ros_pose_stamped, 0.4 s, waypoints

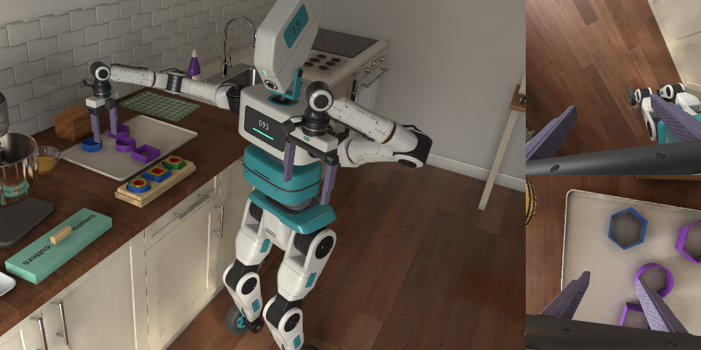R 416 -601 95, 0 2 -100, -94 -35 0, 81. L 320 360 311, 0 0 -100, 0 -100 0, 128. Base. Camera 1234 1130 1017, -61 -62 -50, -74 66 8
right_pose: {position: {x: 0.4161, y: -0.6008, z: 0.0947}, orientation: {x: -0.820, y: 0.572, z: 0.006, w: 0.006}}
right_gripper: {position: 0.0808}
left_pose: {position: {x: 0.3200, y: 0.3605, z: 0.3107}, orientation: {x: 1.000, y: 0.000, z: 0.001, w: 0.000}}
left_gripper: {position: 0.1280}
base: {forward: 0.0000, left: 0.0000, turn_left: 0.000}

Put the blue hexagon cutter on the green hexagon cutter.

right_pose: {position: {x: 0.4314, y: -0.6813, z: 0.0797}, orientation: {x: -0.823, y: 0.568, z: -0.001, w: 0.002}}
left_pose: {position: {x: 0.3192, y: 0.3606, z: 0.3109}, orientation: {x: 1.000, y: 0.000, z: 0.000, w: 0.000}}
